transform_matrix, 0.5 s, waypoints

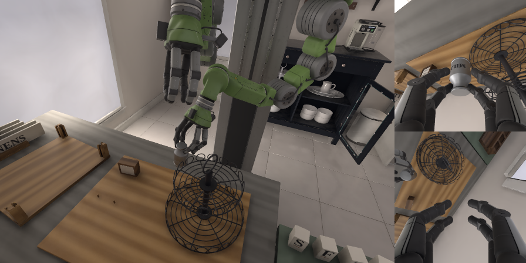R 596 -79 424, 41 9 -91, 73 57 38, 29, tips 18 -23 147, 18 22 146, -18 23 147, -18 -23 146. L 451 -122 158, 47 -21 -86, 42 91 0, 38, tips 19 27 147, 18 -27 147, -18 -20 150, -18 21 150. Base. Camera 946 89 614, -77 -26 -59, -36 93 6
right matrix: -0.551 0.728 0.407 0.596 0.818 0.568 0.092 -0.079 -0.164 0.383 -0.909 0.424; gripper: 0.029; thumb: 0.018 -0.023 0.147; index: 0.018 0.022 0.146; middle: -0.018 0.023 0.147; ring: -0.018 -0.023 0.146
left matrix: -0.779 0.416 0.469 0.451 0.359 0.909 -0.211 -0.122 -0.514 0.004 -0.858 0.158; gripper: 0.038; thumb: 0.019 0.027 0.147; index: 0.018 -0.027 0.147; middle: -0.018 -0.020 0.150; ring: -0.018 0.021 0.150
base: 0.000 0.000 0.000

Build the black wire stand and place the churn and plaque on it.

right matrix: -0.551 0.729 0.407 0.597 0.818 0.568 0.091 -0.079 -0.165 0.383 -0.909 0.424; gripper: 0.030; middle: -0.018 0.024 0.147; ring: -0.018 -0.022 0.146
left matrix: -0.763 0.422 0.490 0.399 0.360 0.907 -0.220 -0.020 -0.537 0.008 -0.844 0.188; gripper: 0.039; middle: -0.018 -0.010 0.147; ring: -0.018 0.011 0.147
